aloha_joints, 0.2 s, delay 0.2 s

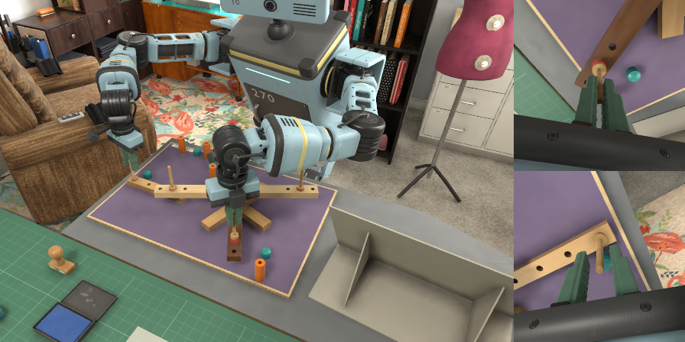R joints 125 32 -102 81 -82 84 51, 585 -196 88, 0 -1 -100, -4 -100 1, 25. L joints 122 32 -88 70 93 -97 -84, 616 234 144, 0 0 -100, -84 54 0, 7. Torso joints 412. Base. Camera 1098 658 798, -63 -47 -62, -60 80 1
[2.130, 0.554, -1.535, 1.227, 1.622, -1.686, -1.468, 0.06, 2.181, 0.555, -1.778, 1.412, -1.426, 1.471, 0.882, 0.23, 0.412, 0.000, 0.000, 0.000]

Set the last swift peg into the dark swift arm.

[2.131, 0.554, -1.535, 1.226, 1.624, -1.687, -1.469, 0.00, 2.181, 0.555, -1.778, 1.411, -1.426, 1.471, 0.880, 0.00, 0.412, 0.000, 0.000, 0.000]
